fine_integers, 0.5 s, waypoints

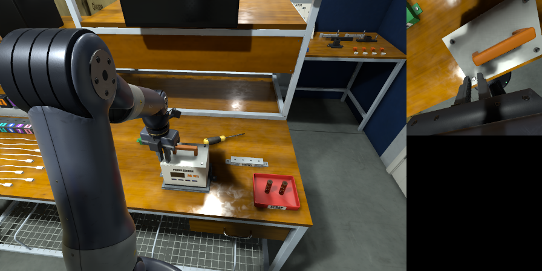R 459 19 149, -2 0 -100, -18 -98 0, 16. Base. Camera -9 -187 710, 72 11 -68, 13 -99 -3
45926,1912,14927,31266,-2808,-295,1553,0,0,0

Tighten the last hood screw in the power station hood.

45897,1876,14867,31035,-4743,-317,0,-6,-4,0
